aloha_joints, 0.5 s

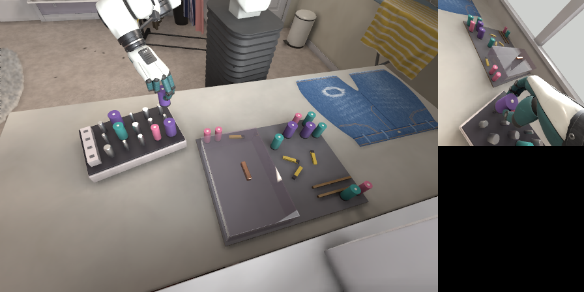R joints 36 73 76 89 -83 -37, 472 -600 184, 0 0 -100, 90 43 0, 29, tips 15 27 124, 24 72 125, 6 70 125, -10 43 56, -22 42 51. Torso joints 227. Base. Camera 994 -689 621, -49 31 -82, 44 90 8
[0.632, 1.268, 1.323, 1.556, -1.456, -0.639, 0.30, 0.015, 0.027, 0.124, 0.024, 0.072, 0.125, 0.006, 0.070, 0.125, -0.010, 0.043, 0.056, -0.022, 0.042, 0.051, 0.227, 0.000, 0.000, 0.000]

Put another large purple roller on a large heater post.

[0.767, 1.257, 1.034, 1.510, -1.564, -0.891, 0.15, 0.017, 0.046, 0.118, 0.022, 0.060, 0.123, 0.006, 0.060, 0.122, -0.010, 0.043, 0.056, -0.021, 0.042, 0.051, 0.227, 0.000, 0.000, 0.000]
